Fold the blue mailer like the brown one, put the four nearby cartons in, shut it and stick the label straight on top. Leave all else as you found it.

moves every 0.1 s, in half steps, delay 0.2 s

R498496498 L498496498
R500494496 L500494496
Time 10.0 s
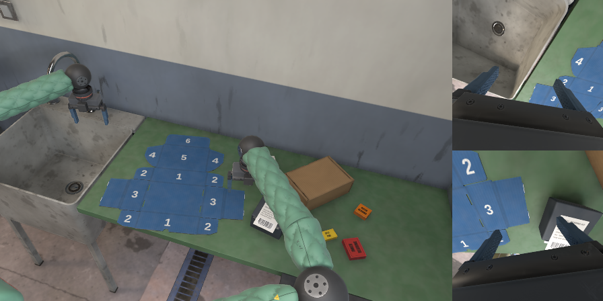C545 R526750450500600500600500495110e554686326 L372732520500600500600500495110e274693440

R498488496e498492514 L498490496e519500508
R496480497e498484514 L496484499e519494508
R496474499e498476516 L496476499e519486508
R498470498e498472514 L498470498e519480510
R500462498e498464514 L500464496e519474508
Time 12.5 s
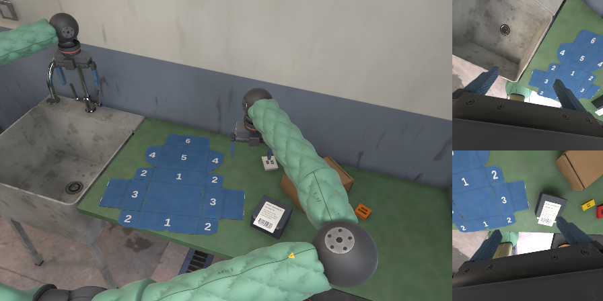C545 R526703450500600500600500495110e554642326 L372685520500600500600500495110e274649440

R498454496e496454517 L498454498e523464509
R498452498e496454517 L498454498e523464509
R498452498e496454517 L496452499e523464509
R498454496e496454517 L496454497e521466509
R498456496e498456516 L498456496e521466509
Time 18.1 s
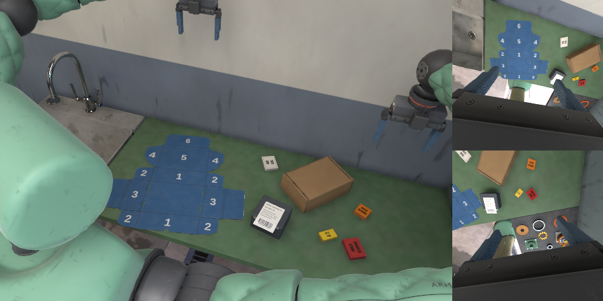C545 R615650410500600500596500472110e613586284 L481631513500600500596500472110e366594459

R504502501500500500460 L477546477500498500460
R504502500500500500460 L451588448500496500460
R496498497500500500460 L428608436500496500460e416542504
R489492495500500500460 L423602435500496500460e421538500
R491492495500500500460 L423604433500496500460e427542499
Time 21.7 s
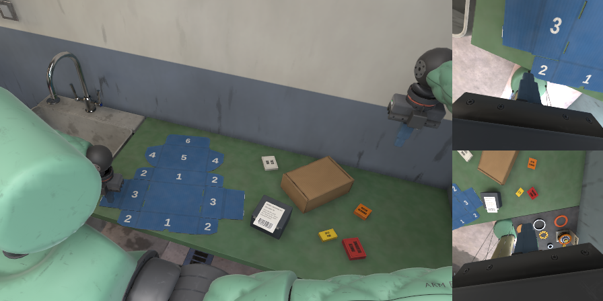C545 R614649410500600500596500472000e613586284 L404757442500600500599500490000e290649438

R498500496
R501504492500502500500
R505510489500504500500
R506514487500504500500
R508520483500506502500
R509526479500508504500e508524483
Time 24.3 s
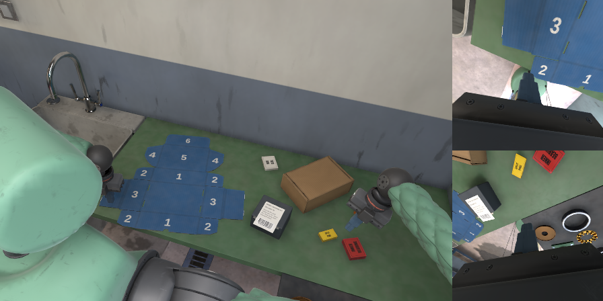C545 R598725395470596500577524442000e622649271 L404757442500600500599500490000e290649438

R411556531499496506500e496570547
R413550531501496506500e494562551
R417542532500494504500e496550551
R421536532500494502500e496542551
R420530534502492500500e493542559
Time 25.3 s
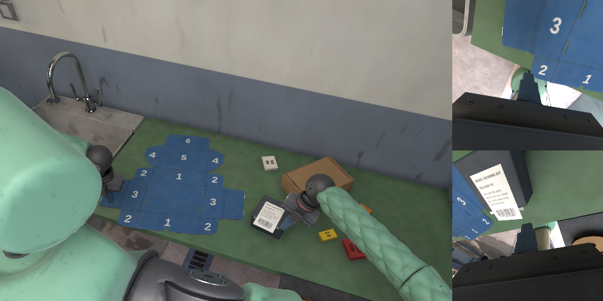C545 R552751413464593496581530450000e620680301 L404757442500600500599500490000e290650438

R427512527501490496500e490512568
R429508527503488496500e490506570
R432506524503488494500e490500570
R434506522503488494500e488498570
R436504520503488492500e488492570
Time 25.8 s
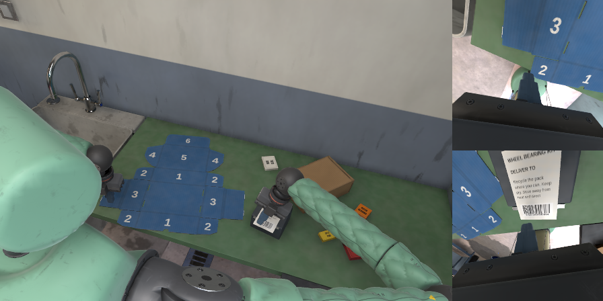C545 R535754420467594495587528458000e618682316 L404757442500600500599500490000e290649438

R442504517503488492500e488488568
R444500517503488492500e488486566
R450500516503490492500e487484562
R453500514503490492500e487480560
R459500511503490492500e487476558
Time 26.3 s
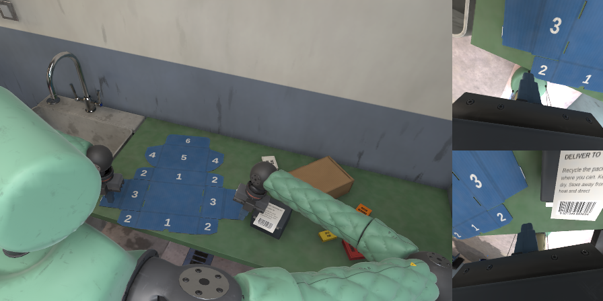C545 R520756425475597494592522469000e615680334 L404757442500600500599500490000e290649438

R463500511505490489500e487474556
R467500508505490489500e487472554
R471498508503490490500e486474550
R475498507503492492500e486474546
R477498507503492492500e487470544
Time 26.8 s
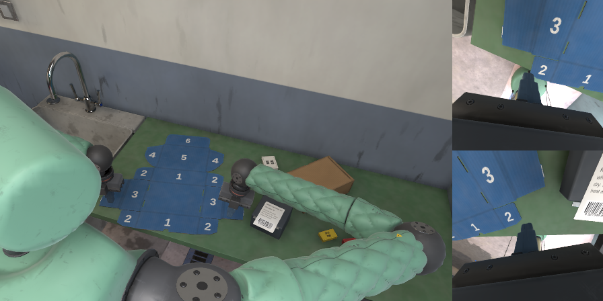C545 R511757429484599496596515478000e611673349 L404757442500600500599500490000e290649438

R482498504503492492500e487472540
R484496504503492490500e488476536
R486498504503494492500e488478532
R488498503503496492500e490476530
R490498503503496494500e491476525
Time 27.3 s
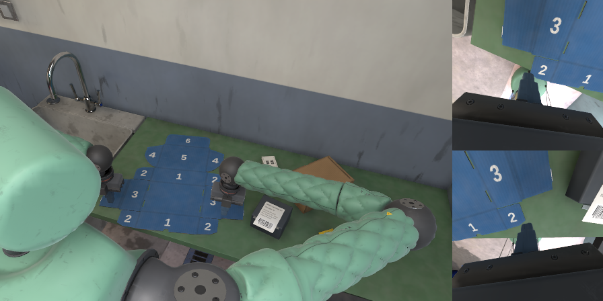C545 R506757430492600497599507485000e607666360 L404757442500600500599500490000e290649438

R492496503503494494500e491478523
R494496501501496494500e492482519
R496498500501496494500
R496498500e495490511
R496498500502498498500e495488511
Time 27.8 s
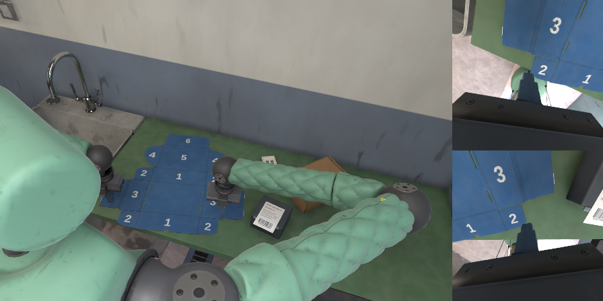C545 R504757431498600499599502489000e605660367 L404757442500600500599500490000e290649438

hold
R498498498500500498500
hold
hold
hold
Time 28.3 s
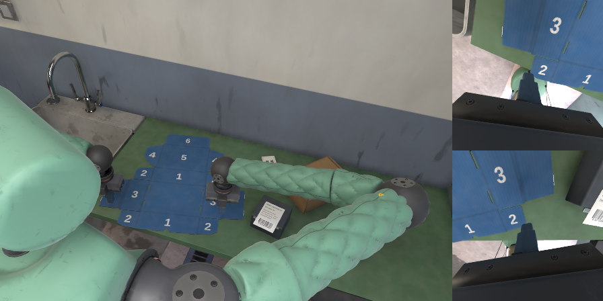C545 R504756432500600500599500490000e604658369 L404757442500600500599500490000e290649438

hold
hold
R500500500
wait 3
R498536498500496500500 L500536498
R498572498500494500500e487536510 L500572498500502500500
R498592498500494500500e483544512 L500590496500506500500
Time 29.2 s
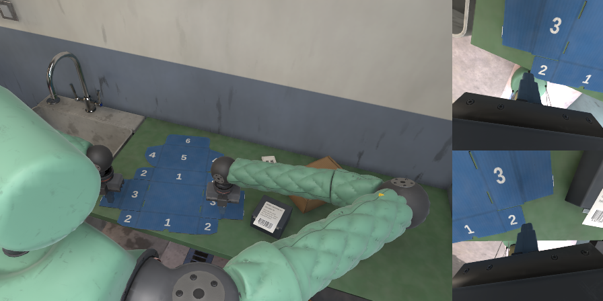C545 R505759432500600500600500491000e604660369 L405759442500600500599500490000e291651438

R498580502502494500500e485538510 L500578498
R498556498 L500556496
R498534496 L498536496
R498518496 L498520498
R498518498 L496518499
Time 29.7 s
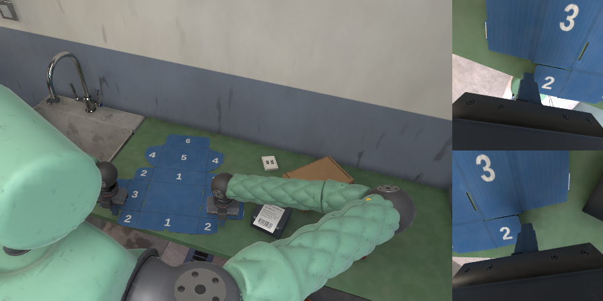C545 R505777432500600500600500495000e601668371 L405777442500600500599500487000e295659441

L498512498
hold
R498502498
hold
R496502499
R490502499 L504504498
R484500500 L508502499
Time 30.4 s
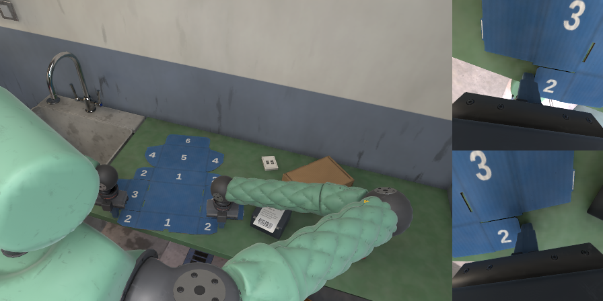C545 R505779432500600500600500495000e600670371 L405779441500600500599500487000e296661441

R484500500500500500500 L510502499500502498500
hold
R494498501 L502500498
R494496501502500502500 L502498498502500498500
R494492501516500500500 L502494498516500496500e504500501
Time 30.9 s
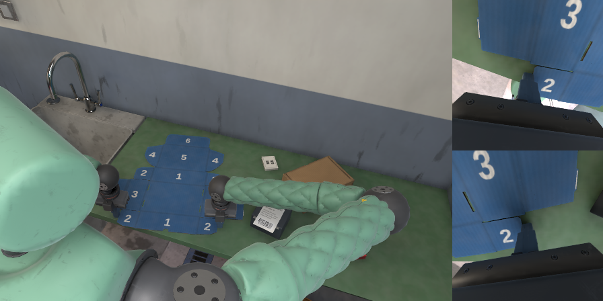C545 R503779432501600500600499495000e599670373 L406779441500600500599500486000e297661442

R494488497532500500500 L502490498530500494500
R493484495542500499500e523506461 L504486498541500493500
R490480497546498498500 L505482495545500490500
R486476502544500499500 L508476497543500491500
R484474502536502500500 L510472499535500494500
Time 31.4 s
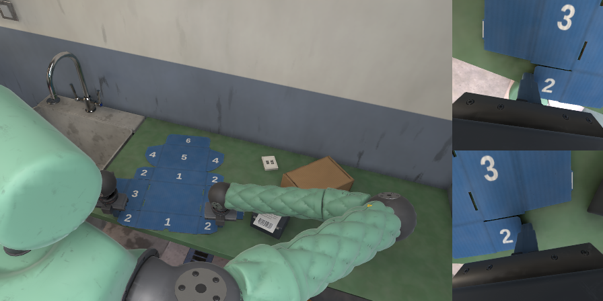C545 R504777432502598522600499494000e603672366 L406778442502598522599501487000e295664439

R480468502522504501500 L516468500522496495500
R476466501508506501500 L520468498508492497500e518500514
R470466502496510502500 L526466497498490496500e523490519
R464466502486510504500 L532468496488490497500
R456472503473506509500e479478545 L540474497473494495500
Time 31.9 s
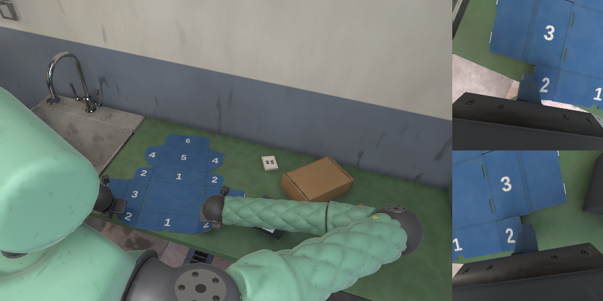C545 R501771432505591542600499490000e604675362 L408771441503591541600501491000e295666439

R448480504462500515500e478474549 L546480496459500493500
R446486507460496521500e477480543 L550488498456504487500
R446488507464494523500 L550488496460506483500
R448494504471492524500 L549494492468508482500
R448500502481490523500 L545500492475508481500
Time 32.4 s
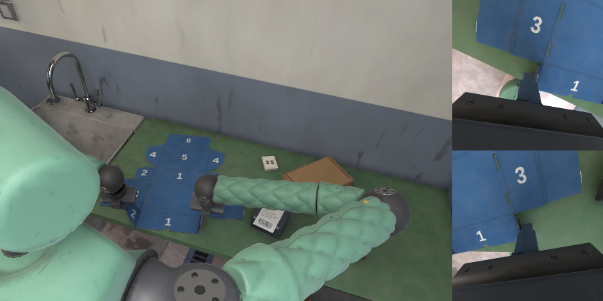C545 R491765433497598518599505487000e599670373 L419765441506598517600495494000e300661444

R454508502491494521500 L540510495486506482500
R456516503498498520500 L538518495494504481500
R462524503500500520500 L534526494498502480500e510526501
R468530500502500518500 L528530495500500480500e506528497
R476536501502500518500 L520534496500500480500e501528494
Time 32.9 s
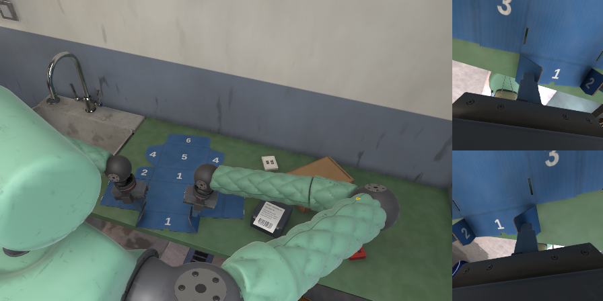C545 R479766435477597502597523490000e595674376 L431767439522597497597478491000e303663445

R484538500502500518500 L512538499498500482500
R492532501501500512500 L504534498499500488500
R498526498e499512494 L498526498
R498514498 L496514499
R498506498
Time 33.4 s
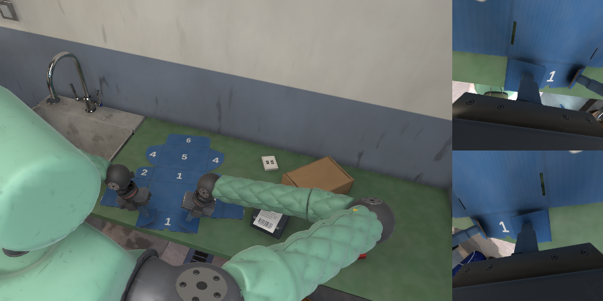C545 R474775435463593503592537491000e595682373 L436775439537593496593463491000e302670443

R498502498500500500500
hold
hold
hold
hold
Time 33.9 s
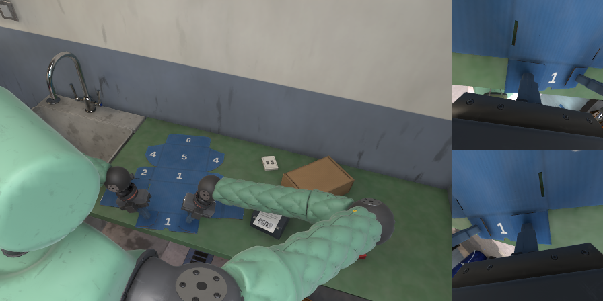C545 R474777435462593503592538491000e595683373 L436777439537593496592462491000e302671442

R506460499498500484500 L490462501502500514500
R516422502496500470500 L483422506504500530500
R525406509497500462500e492422547 L474406515505500538500e535430536
R536422516497500462500e488426546 L465422524505500538500e534432534
R554446544498500470500e490438533 L452446554504500530500e517440520
R567474570498500480500e494460519 L444474582500500520500
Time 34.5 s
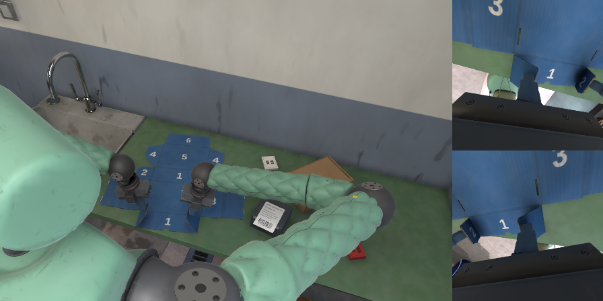C545 R478763436481598502598519491000e594674378 L432763441519598498598481491000e305663446

R576496589498500486500e496476513 L438496602500500514500
R576508595499500488500e494484513 L439508610501500510500
R578514597499500490500e488494516 L440516614503500510500
R575518600499500492500e482500520 L443520614503500508500
R559538600501498494500e469518530 L459538608501502506500
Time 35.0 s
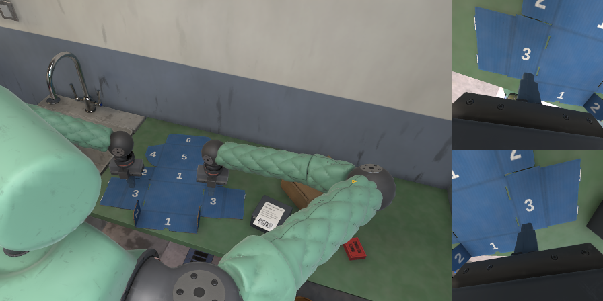C545 R496760457497600500599503490000e592663384 L418760465504600499599496491000e303652447

R542556600501496496500e458532537 L475556606500504502500
R527566589502494498500e451540540 L489568594500506502500
R517566576502494500500e452540536 L493568577502506500500
R507552543 L497552545
R500536514 L498536514
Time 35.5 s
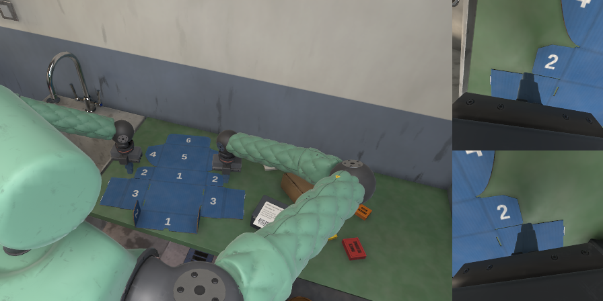C545 R509773482500600499600500494000e584668392 L411773492500600499599500488000e308655449

R490514499 L506514497
R484502498 L509504495
L508502497
hold
R494498501 L504500500
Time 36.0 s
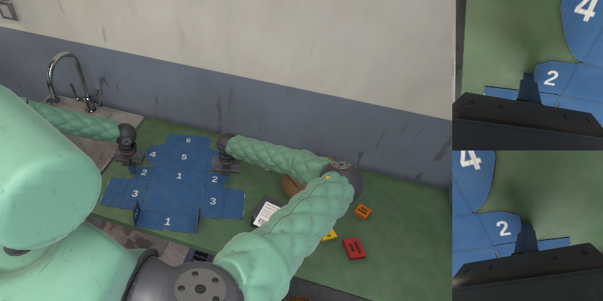C545 R509779486500600500600500494000e579672395 L411779496500600500599500487000e312660451

R494496499502500500500 L504498500502500500500
R494492499516500500500 L504494500516500496500
R494488499530500498500 L502490498530502494500
R492484497542500499500 L503486494541502493500
R490480497546498498500e536498463 L503480494547500492500
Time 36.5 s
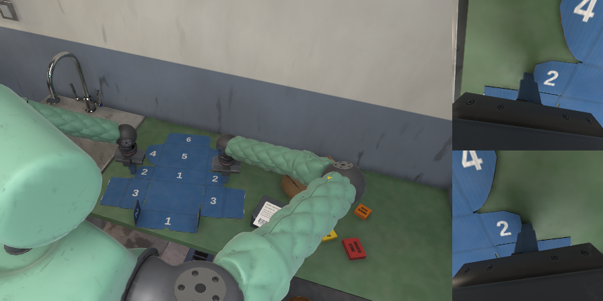C545 R509779486501600507600500494000e580672394 L411779496500600506599501487000e312659451

R488476497544500499500e528502468 L507478495543500491500
R484474500536502500500 L510474499535500492500
R480470500522504499500 L516470498521496493500
R476468501508506501500 L520466498508492497500e513496508
R470466502496510502500 L528464495496490499500e528486519
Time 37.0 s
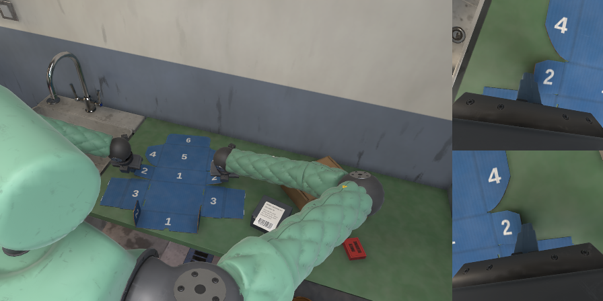C545 R508774486504591540600499492000e589671386 L412774496504592540599501488000e304660446

R464468500486512504500 L534466496488490499500
R454472502473506509500 L540474495473494495500
R446478505462500515500 L546482494459498493500
R444488507458496521500e459498541 L552490496454504488500
R444490507463492525500e460510535 L554490495458508483500
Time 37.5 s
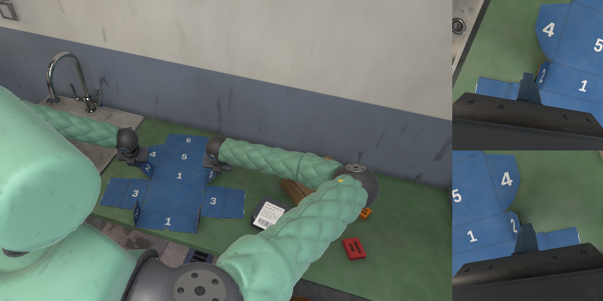C545 R500766487503596529599501485000e586669390 L420766495503596529600498495000e308657449

R446494503473490524500e467520524 L550494494468508482500
R450500500481490523500e472526518 L545500492477508481500
R452508502491494521500 L541506491485506480500
R456516503498498518500 L537516493494504481500
R462524501502500518500 L534524494498500480500
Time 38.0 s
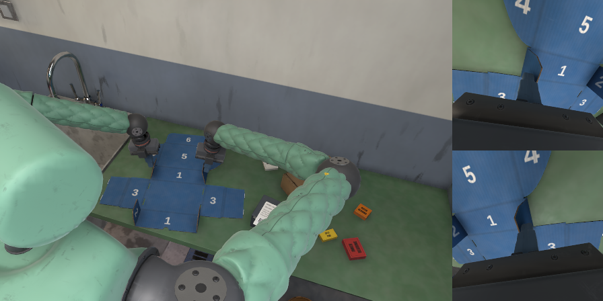C545 R488765489482598502598518490000e577671397 L433765494518598499598482491000e315658453

R468530502502500520500 L530530496500500480500e512534499
R478534501502500520500 L518534496500500482500e505534495
R486536500502500516500 L510536497498500484500e503536494
R494534499501502510500 L502534498499500488500e505534495
R496526499 L498526498e508522499
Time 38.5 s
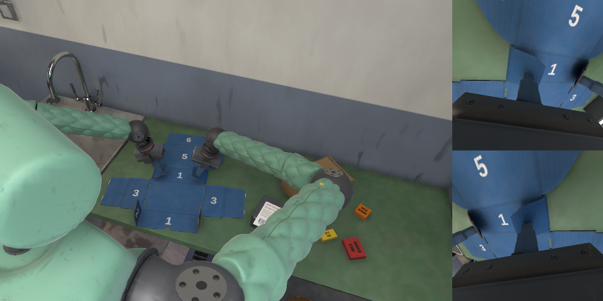C545 R480773489466594503594534491000e575681396 L441773493533594496594466491000e316666452

R498514498500500502500 L496514499
hold
hold
hold
hold
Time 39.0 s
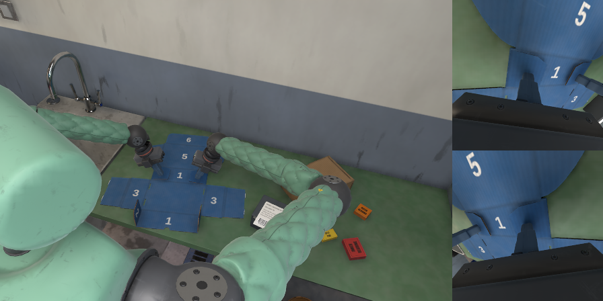C545 R479777489462592504592538491000e574686394 L441777493537593496592462491000e316670451

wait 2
R505444489498500484500 L488454499503504522540
R507390475501498474500e520412518 L478406501507514543540e541416535
R485384445513498476500 L472390503513536553540e557400541
R459428410526498485500 L468418502514560549540e557420533
R432470393539496489500 L474452503510578531540e541452521
R418492391547494488500e517522476 L482478504506590513522e524476511
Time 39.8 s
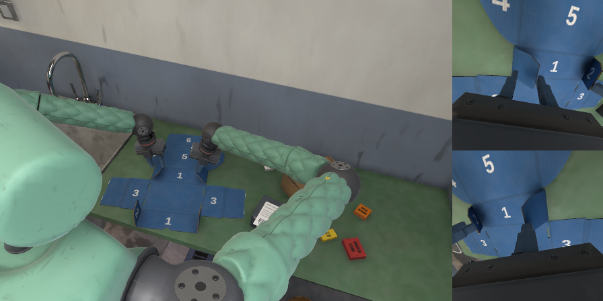C545 R479761484474596506596526492000e579672395 L438763494514599498597485478046e321657456

R410504390549492488500e504550479 L484496504500596504500e513490504
R412504392551494490500e492566483 L486500504500596500500e508494503
R414502390551494490500e480578486 L490500503500596500500e508496503
R411502386553494489500e465594492 L490502503500596500500e508498503
R411500386553492487500e447600498 L492512503500582500500e511504505
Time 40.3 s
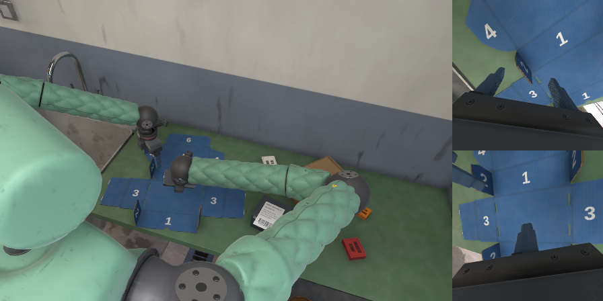C545 R460758457482588543598517506000e582678390 L433757495500600500554500416088e325649458

R410504388553494487500e432604502 L490528503500562500500e513514506
R413516414543496491500e422594508 L492548503500536500500e519526504
R415536444530496494500e419582512 L494562501502516500500e523536505
R427554483516498496500e427564513 L498550498
R436562504e437548512
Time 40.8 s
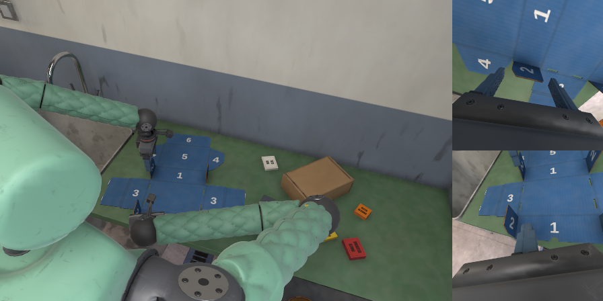C545 R437759428486563577599503515000e567703390 L432763496500600499492499400088e326651458

R458544515 L499500490
R482518520 L498498480
R500496518 L495494478
R502488514 L496488484
R501484512 L496484486
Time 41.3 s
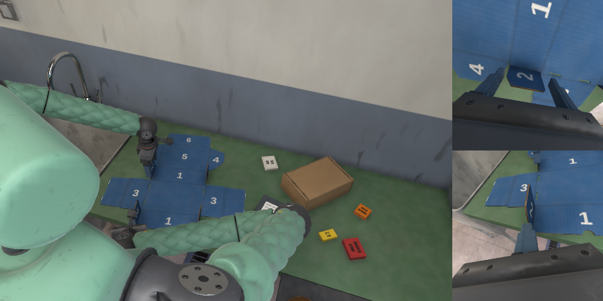C545 R424771429487557581599500516000e554714392 L432769494500600500491500400088e327654458

R500482514e505482509 L496484484498500500500
R502480520e505478511 L496482480
R501478522e507480511 L495480478
R503478528e509480509 L495480476
R504478534e509478511 L495480474
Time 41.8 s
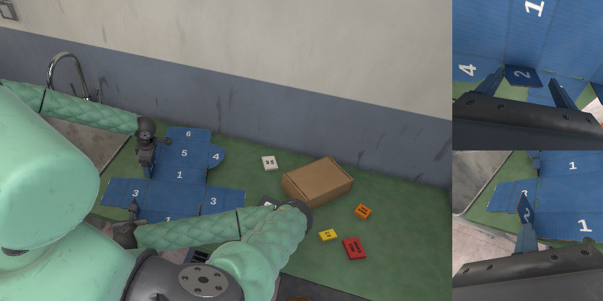C545 R425767432486558581599500517000e554711394 L431766491500600500491500400089e325652457

R507478537e509474511 L496482470
R507478537e509476511 L496484468
R507478543e507474511 L494486465
R508484545e507478509 L493490463
R508490549e505478509 L493494461
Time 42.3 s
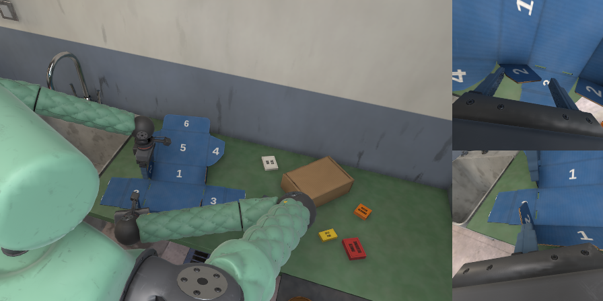C545 R426761439486558581599501517000e556705397 L431761485500600501491501400089e322649457

R508494551e505480509 L493496459
R505498538e503486508 L494500468
hold
R500504504
hold
